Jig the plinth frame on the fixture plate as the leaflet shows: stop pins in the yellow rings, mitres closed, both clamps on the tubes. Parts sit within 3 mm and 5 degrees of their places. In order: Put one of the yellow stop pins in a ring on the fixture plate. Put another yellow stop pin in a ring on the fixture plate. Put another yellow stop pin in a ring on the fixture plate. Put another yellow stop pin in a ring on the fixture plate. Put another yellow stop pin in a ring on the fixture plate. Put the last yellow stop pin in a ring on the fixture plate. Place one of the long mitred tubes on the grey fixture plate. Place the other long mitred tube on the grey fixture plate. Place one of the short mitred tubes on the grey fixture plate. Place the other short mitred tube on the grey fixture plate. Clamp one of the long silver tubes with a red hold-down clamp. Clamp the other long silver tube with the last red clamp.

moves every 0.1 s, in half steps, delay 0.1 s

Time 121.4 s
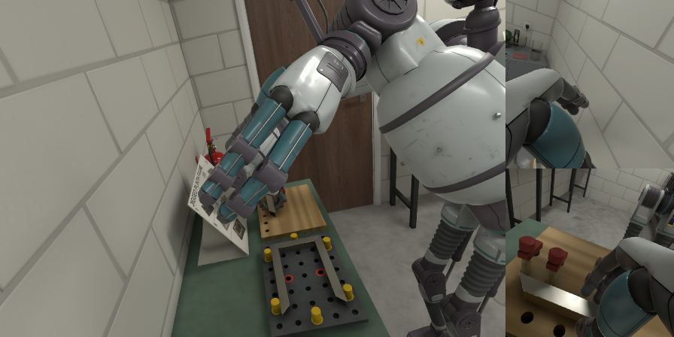C527 R485673504499597526600499506031t521532653i534584654m509584655e536578547 L487534320419559499503506600119t521514652i530370654m506370654e592593308

R500508500
R500508500
R500508500
R500508500
R500506500
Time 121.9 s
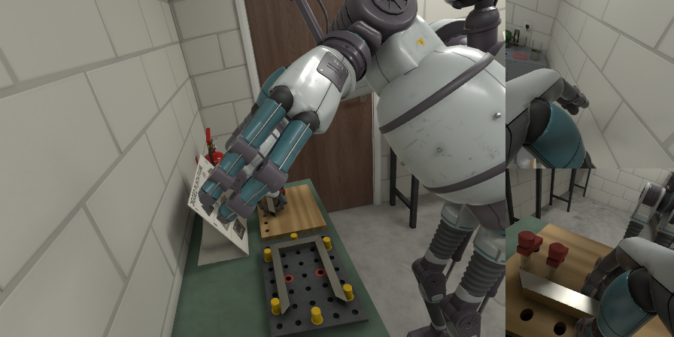C527 R485675504499597526600499506031t521532653i534584654m509584654e536580546 L487534320419559499503506600119t521514652i530370654m506370654e592593308

R500500500
hold
hold
hold
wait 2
R500500500t500501500i500501501
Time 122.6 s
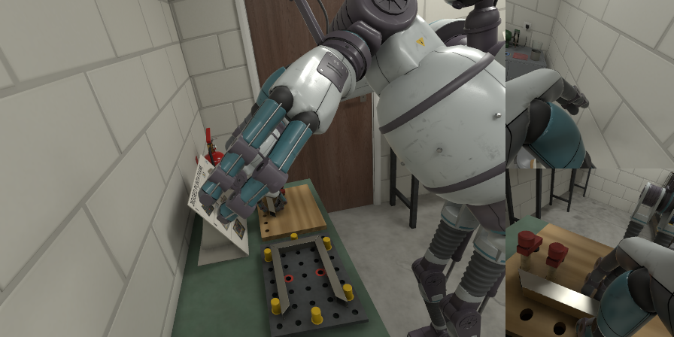C527 R485675504499597526600499506031t521532653i534584654m509584654e536580546 L487534320419559499503506600119t521514652i530370654m506370654e592593308

R500498500t500504500i500498501m500496500
Rt500505500i500496500m500495500
Rt500505500i500494500m500495500
Rt500504500i500494500m500495500
Rt500499500i500495500m500500499
Rt501513496i499494498m500494497
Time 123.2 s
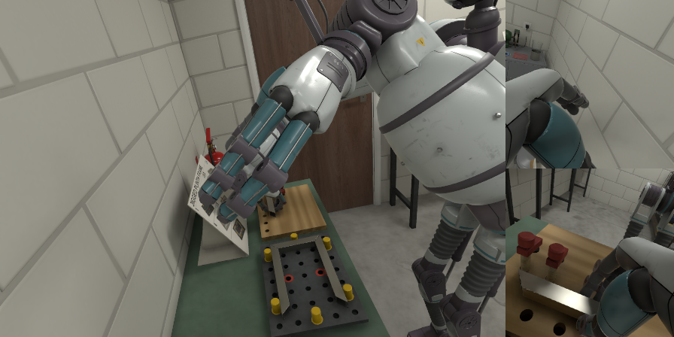C527 R485675504499597526600500506022t521536654i534579655m509579655e536580547 L487534320419559499503506600119t521514652i530370654m506370654e592593308

Rt503528491i498489496m499488495
Rt504538484i497483493m499483493
Rt504536485
Rt504536485i498482493m499482492
hold
hold
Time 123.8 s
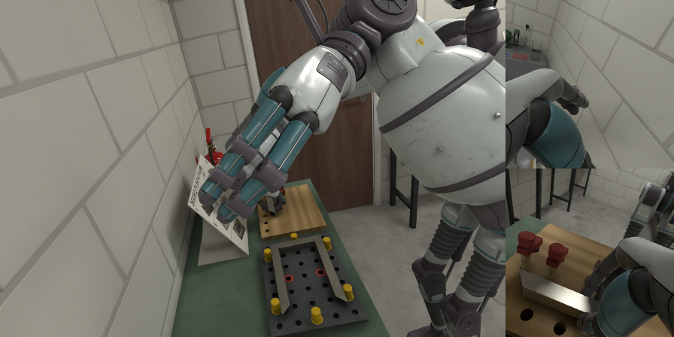C527 R485675504499597526600499506019t521539653i534578654m509578654e536580547 L487534320419559499503506600119t521514652i530370654m506370654e592593308

R500496500
R500490500
R500480500
R501470496
R496458483500506500500
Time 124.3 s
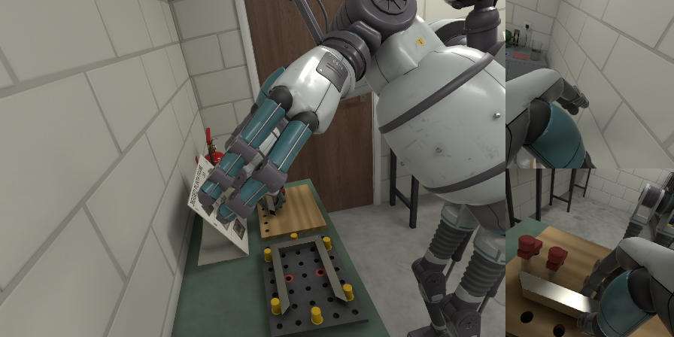C527 R485672504499597526600500506019t521539653i534578654m509578654e536579547 L487534320419559499503506600119t521514652i530370654m506370654e592593308

R493452465500514500500
R487452435500524500500e486486461
R483458410502532500500e480492442
R482462388502540500500e480500428
R486468379500546500500e483506425
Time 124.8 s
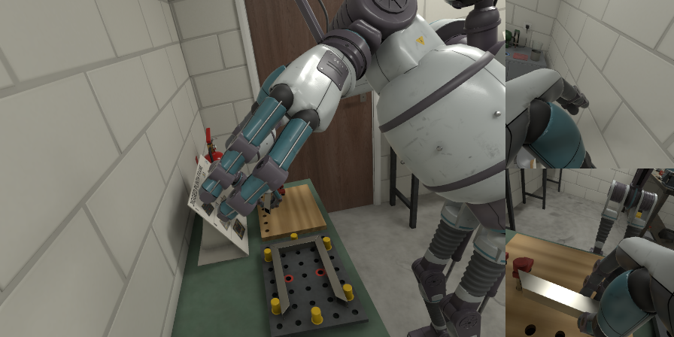C527 R482660489504597526599500486019t521539653i534578654m509578654e534575541 L487534320419559499503506600119t521514652i530370654m506370654e592593308

R487470373498550500500e486506429
R493474372500550500500e489506436
R501484371500552500500e492510446
R504484369498554502500e496506459
R508486370498554502500e501506468
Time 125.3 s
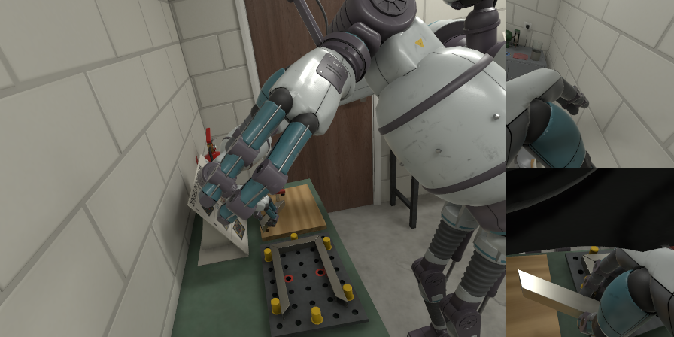C527 R481654454516596522582499443018t521539653i534578654m509578654e530577522 L487534320419559499503506600119t521514652i530370654m506370654e592593308

R515492371498554502500e502510476
R519498371498554502500e500510486
R521498372498554502500e500506490
R525502372498552502500e500506490
R529504373498550502500e502506488
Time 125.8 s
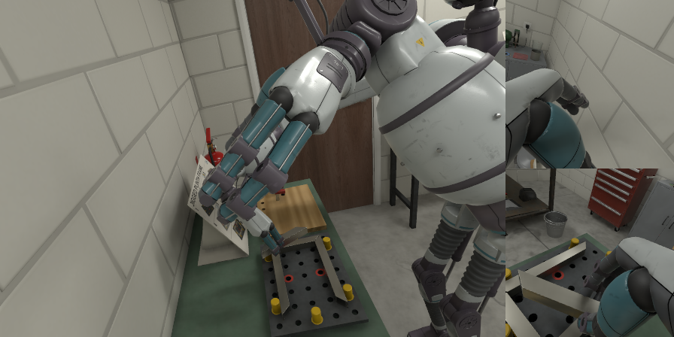C527 R486652419524596512545500411018t521539653i534578654m509578654e530579514 L487534320419559499503506600119t521514652i530370654m506370654e592593308

R535508376497546504500e502504484
R540514381497542504500e501504478
R540520399496534501500e502506476
R532528420496526501500e502510476
R522530449498516502500e503514482
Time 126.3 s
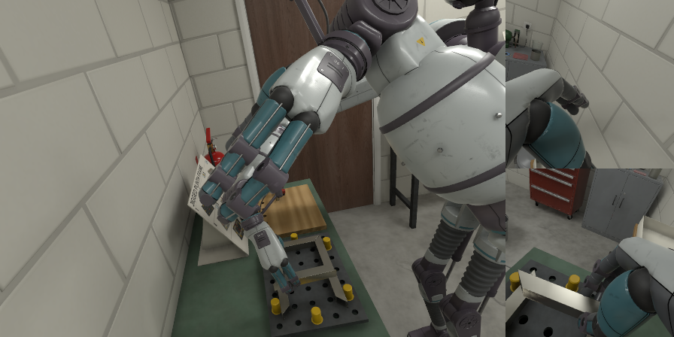C527 R495656388527596503509500400019t521539653i534578654m509578654e530580506 L487534319419559499503506600119t521514652i530370654m506370654e592593308

R512530472498508502500e504516488
R506524489498504502500e503514496
R502514498e502510500
R500506502e502506502
Re500502500
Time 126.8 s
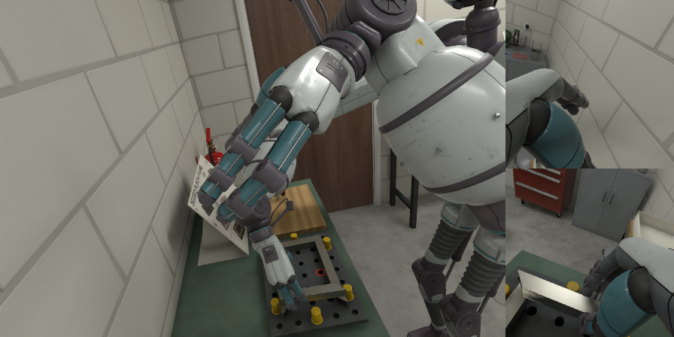C527 R497662382526597501503500400019t521539653i534578654m509578654e531583503 L487534320419559499503506600119t521514652i530370654m506370654e592593308

hold
R500500500
hold
R501500496498500498500
R501502494498498498500
R501504492
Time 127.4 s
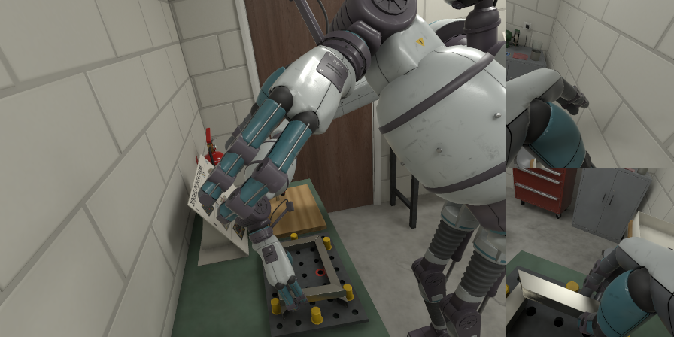C527 R497662382526596500503499400019t521539653i534578654m509578654e531583503 L487534320419559499503506600119t521514652i530370654m506370654e592593308

R499502492500498498500
R499502492
R499502492498498498500
R501502492498498498500
R501504492498498498500
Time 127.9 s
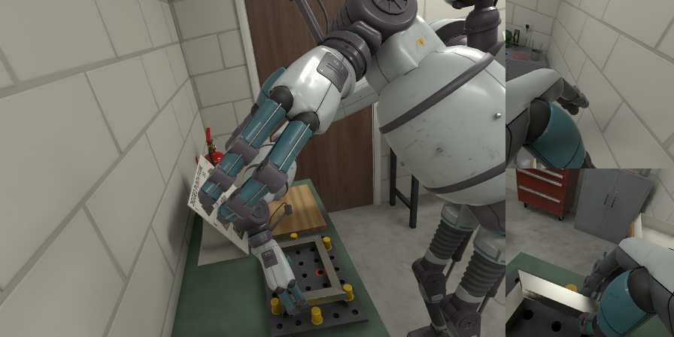C527 R497663380528596500505498400019t521539653i534578654m509578654e532585500 L487534320419559499503506600119t521514652i530370654m506370654e592593308

R499504494
R499506496
R500506498
R500508500
R500510500
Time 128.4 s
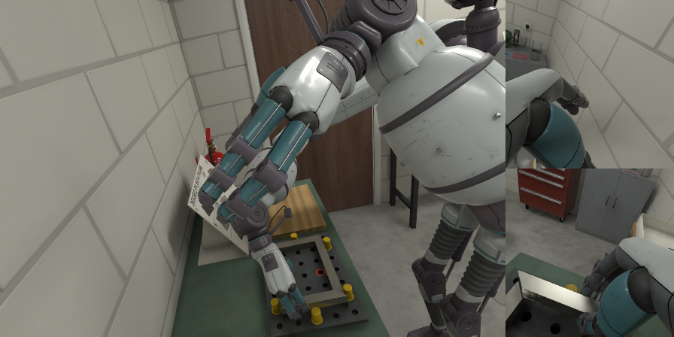C527 R497665378528596499506498400018t521539653i534578654m509578654e532587497 L487534320419559499503506600119t521514652i530370654m506370654e592593308

R500510500
R500510500
R500508500
R500508500
R500508500e501498494
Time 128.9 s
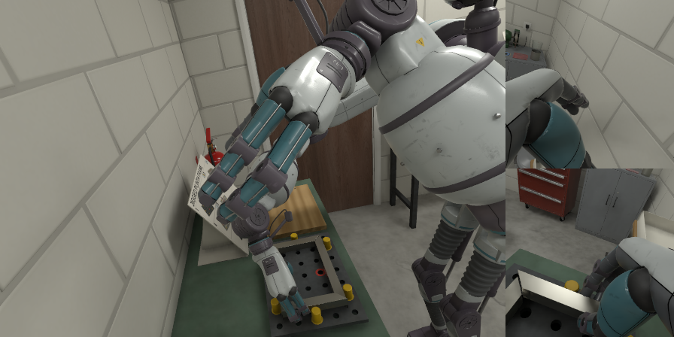C527 R497668378528596499506498400018t521539653i534578654m509578654e533589497 L487534320419559499503506600119t521514652i530370654m506370654e592593308

R500508500
R500506500
R502510500t505536485i497481493m499483493
R500510502
R498508502
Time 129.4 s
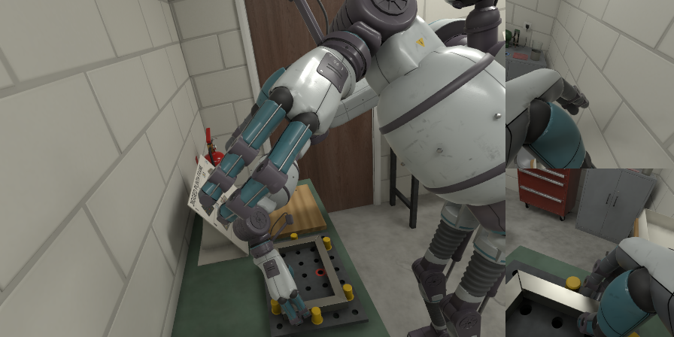C527 R497671378528596499506498400018t521539653i534578654m509578654e533590496 L487534320419559499503506600119t521514652i530370654m506370654e593593308

R500508502
hold
hold
Rt502519494i498490497m499491497
Rt501500500i500499500m500499500
Rt500499500i500501500m500501500
